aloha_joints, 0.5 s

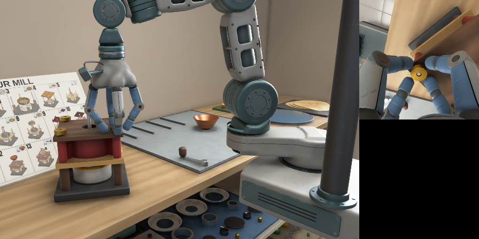R joints -39 -17 4 103 0 73 80, 383 385 181, 0 0 -100, 91 -42 0, 34, tips 0 -27 157, 27 0 158, 0 26 158, -26 0 157. Torso joints 582. Base. Camera -265 817 397, 68 -69 -26, -71 -70 0
[-0.678, -0.292, 0.078, 1.790, 0.008, 1.273, 1.399, 0.21, 0.000, -0.027, 0.157, 0.027, 0.000, 0.158, 0.000, 0.026, 0.158, -0.026, 0.000, 0.157, 0.582, 0.000, 0.000, 0.000]

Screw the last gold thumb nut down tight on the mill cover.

[-0.583, -0.433, 0.105, 1.760, 0.009, 1.281, 0.693, 0.15, 0.000, -0.023, 0.157, 0.022, 0.000, 0.157, 0.000, 0.021, 0.157, -0.021, 0.000, 0.157, 0.582, 0.000, 0.000, 0.000]
